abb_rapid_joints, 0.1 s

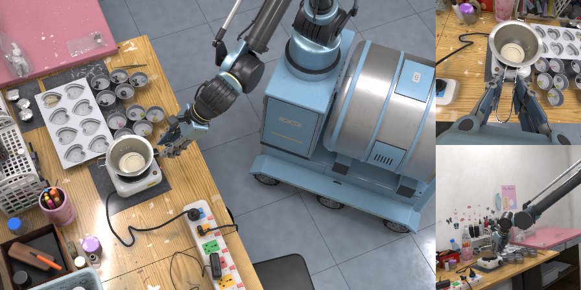R joints -76 13 124 -25 64 45, 510 651 124, 46 34 -82, 61 -80 1, 28. Camera 92 1359 1554, 18 -47 -87, -92 -38 2
MoveAbsJ [-76.5,13.4,124.2,-24.7,63.7,44.7], vmax, fine, tool0;
g_MoveTo 28.4;

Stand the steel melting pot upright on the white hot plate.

MoveAbsJ [-76.4,13.4,124.2,-24.7,63.7,44.7], vmax, fine, tool0;
g_MoveTo 0.0;
